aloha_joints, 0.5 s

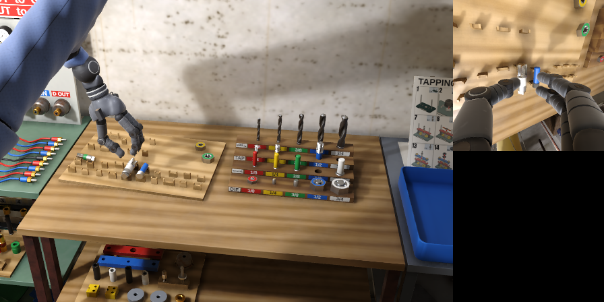R joints -22 127 -18 104 -66 21 -108, 431 -825 93, -36 -19 -91, -75 -53 41, 30, tips 0 -27 176, 15 26 178, -15 26 178. Torso joints 662. Base. Camera -827 -118 967, 64 -56 -53, -66 -76 1
[-0.380, 2.219, -0.319, 1.809, -1.148, 0.358, -1.888, 0.20, 0.000, -0.027, 0.176, 0.015, 0.026, 0.178, -0.015, 0.026, 0.178, 0.662, 0.000, 0.000, 0.000]

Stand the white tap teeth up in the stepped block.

[-0.464, 2.218, -0.268, 1.780, -1.151, 0.387, -1.900, 0.20, 0.000, -0.027, 0.176, 0.015, 0.026, 0.178, -0.015, 0.026, 0.178, 0.662, 0.000, 0.000, 0.000]
